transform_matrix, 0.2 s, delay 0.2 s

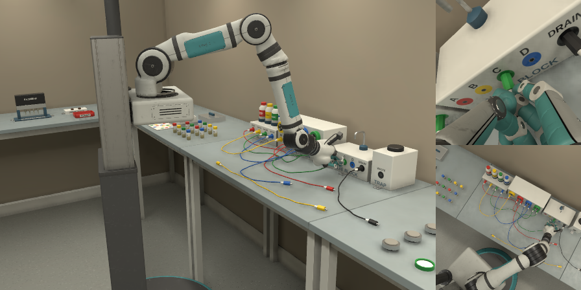R 731 -83 56, 84 22 -49, -48 -10 -87, 22, tips 0 31 93, 10 9 145, -4 -10 127, 7 -12 110, -10 6 145. Base. Camera -125 -1477 578, 25 93 -27, 96 -27 -3
matrix: 0.241 -0.485 0.841 0.731 -0.970 -0.098 0.222 -0.083 -0.025 -0.869 -0.494 0.056; gripper: 0.022; thumb: 0.000 0.031 0.093; index: 0.010 0.009 0.145; middle: -0.004 -0.010 0.127; ring: 0.007 -0.012 0.110; little: -0.010 0.006 0.145
base: 0.000 0.000 0.000

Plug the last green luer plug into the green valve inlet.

matrix: 0.249 -0.515 0.820 0.731 -0.968 -0.102 0.230 -0.083 -0.035 -0.851 -0.524 0.054; gripper: 0.026; thumb: 0.000 0.028 0.100; index: 0.009 0.003 0.146; middle: -0.010 -0.013 0.120; ring: 0.010 -0.014 0.102; little: -0.009 0.000 0.146
